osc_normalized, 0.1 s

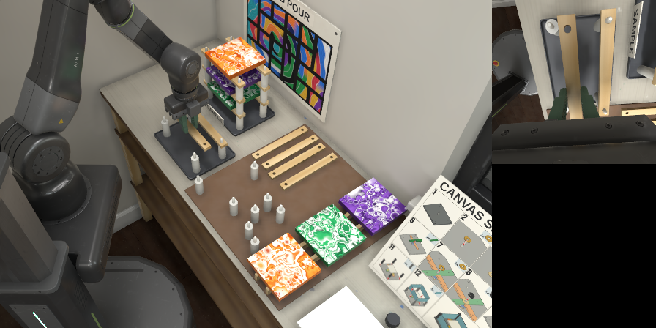R 316 -303 916, 0 0 -100, 59 -81 0, 21. Base. Camera -626 -461 1919, 63 0 -78, 0 -100 0

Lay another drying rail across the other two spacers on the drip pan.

[-0.017, 0.063, -0.015, 0.000, 0.000, 0.000, 1.00, 0.000, 0.000, 0.000]
